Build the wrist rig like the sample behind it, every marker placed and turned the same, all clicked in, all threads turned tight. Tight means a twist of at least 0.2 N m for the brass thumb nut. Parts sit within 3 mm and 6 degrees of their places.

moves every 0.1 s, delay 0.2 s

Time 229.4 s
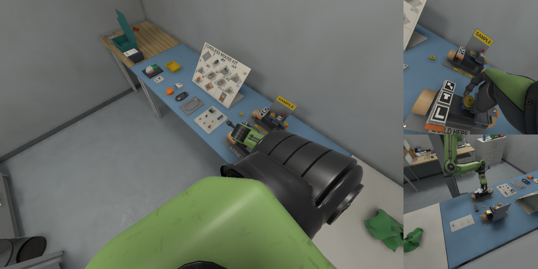C562 R565670335502600501588498547001t500536624i528560625m507545570r490542562e594609272

Rt513510498i494489496
Rt513511497i494489495
Rt514512496i494488495
Ri495487495
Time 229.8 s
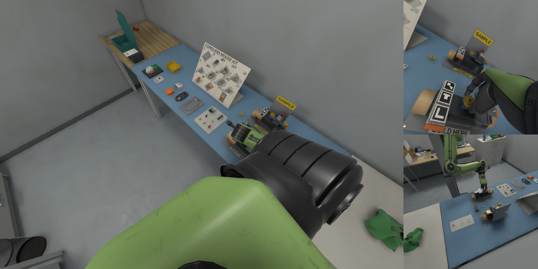C562 R565670335502600501588497547005t503533624i524562626m507545570r490542562e594609272

Rt513514495i495487495
Rt512516495i496486495
hold
Rt503500499i498501499
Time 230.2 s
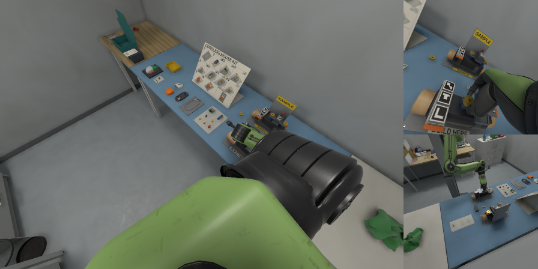C562 R565670335502600501588497547009t509531624i518565626m507545570r490542562e594609272

Rt501497499i500504500
Rt500496499i501504500
Rt496498500i504502500
Rt490502500i510499500
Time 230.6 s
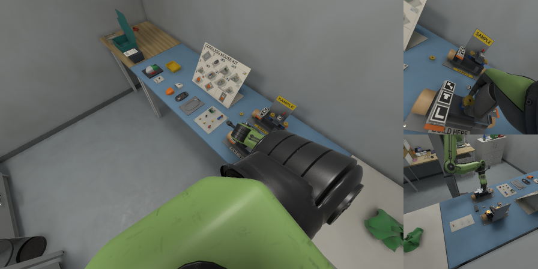C562 R565670335502600501588498548013t513528624i515568626m507545570r490542562e594609272

Rt486506500i513495500
Rt488508500i511493500
Rt496509500i504492499
Rt506512499i497489498
